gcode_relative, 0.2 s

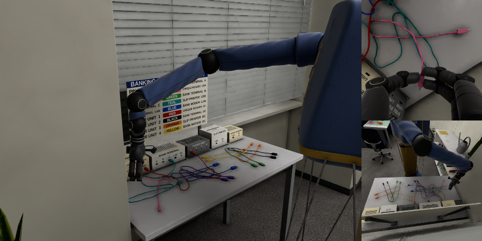R 838 125 90, 6 1 -100, -39 92 -1, 4, tips 0 -14 158, 15 10 159, -15 13 161. Camera 118 1081 721, 44 -85 -29, -89 -45 -2

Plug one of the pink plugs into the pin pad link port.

G91 G1 X28.9 Y-4.6 Z-7.1 A0.5 B-0.2 C-15.3 S0.0
